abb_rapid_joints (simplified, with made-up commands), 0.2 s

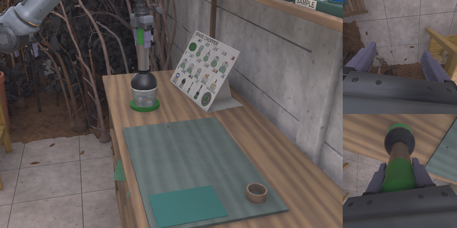R joints -5 134 -24 85 -64 46 -48, 336 -672 294, -1 0 -100, -69 -73 1, 50. L joints 63 -20 -10 40 -1 -105 23, 666 -11 140, 0 0 -100, 0 100 0, 94. Torso joints 736. Base. Camera -1179 -843 716, 89 3 -45, 3 -100 0
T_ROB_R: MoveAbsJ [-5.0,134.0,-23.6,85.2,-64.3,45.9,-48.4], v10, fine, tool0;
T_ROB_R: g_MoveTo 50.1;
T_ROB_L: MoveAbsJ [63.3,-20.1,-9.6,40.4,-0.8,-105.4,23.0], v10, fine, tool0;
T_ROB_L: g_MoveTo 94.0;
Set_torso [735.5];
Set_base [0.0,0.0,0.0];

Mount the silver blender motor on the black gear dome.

T_ROB_R: MoveAbsJ [-4.9,133.8,-23.6,85.5,-64.2,45.5,-48.1], v20, fine, tool0;
T_ROB_R: g_MoveTo 40.1;
T_ROB_L: MoveAbsJ [63.3,-20.2,-9.6,40.3,-0.8,-105.3,23.0], v10, fine, tool0;
Set_base [-0.1,0.0,0.0];
